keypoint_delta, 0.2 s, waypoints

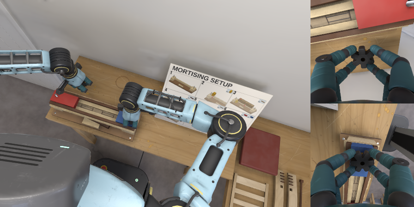R -30 829 252, -2 100 -5, -14 -5 -99, 23, tips 19 -19 130, 19 20 131, -19 20 131, -19 -20 130. L -256 821 397, 4 99 10, -88 -1 47, 23, tips 20 22 130, 19 -18 130, -19 -19 130, -19 16 129. Base. Camera 1757, 8 93 36, 100 -8 0

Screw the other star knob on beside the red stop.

R500501500498500485503501514t499513496i501477490m500476489r501522491 L400486464510500491485499504t498487496i500517493m500519492r500488495 B500500500
